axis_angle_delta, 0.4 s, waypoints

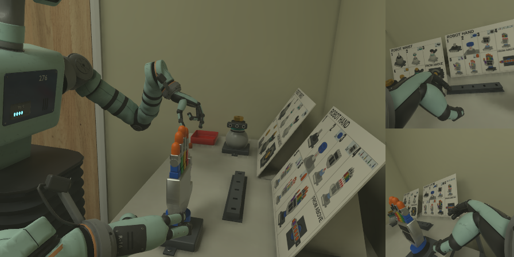R 571 -281 152, -11 92 -38, 98 16 8, 63, tips 12 1 104, 18 77 105, 3 77 105. L 515 192 185, 22 -46 -86, -89 -45 1, 27, tips 13 -12 104, 12 -67 105, 5 -37 63. Base. Camera 707 -669 411, -21 94 -26, 97 22 4

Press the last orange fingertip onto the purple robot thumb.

right position: 0.0 0.0 0.0; gripper: 6.4; thumb: 0.0 0.0 0.0; middle: 0.0 0.0 0.0
left position: -3.2 13.6 -6.6; rotation: 0.06 0.01 1.00 9.6; gripper: 2.8; thumb: 0.0 0.0 0.0; index: 0.0 0.0 0.0; middle: 0.0 0.0 0.0
base: 0.0 0.0 0.0
